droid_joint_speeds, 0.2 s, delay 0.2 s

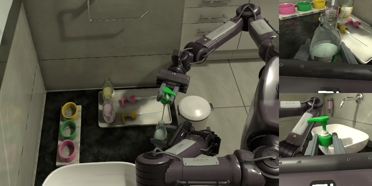R joints 78 65 -92 124 6 31 78, 413 15 1093, 1 100 7, 100 -1 1, 30. L joints 91 23 -127 132 -22 -94 -38, 427 15 890, 93 -17 -34, -18 -98 -1, 62. Torso joints 658. Base. Camera 225 827 2014, 22 -64 -73, -94 -33 0

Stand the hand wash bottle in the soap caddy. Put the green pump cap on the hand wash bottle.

[0.00, 0.00, 0.00, 0.00, 0.00, 0.00, 0.00, 1.00, 0.00, 0.00, 0.00, 0.00, 0.00, 0.00, 0.00, 0.52, 0.000, 0.000, 0.000, 0.00]
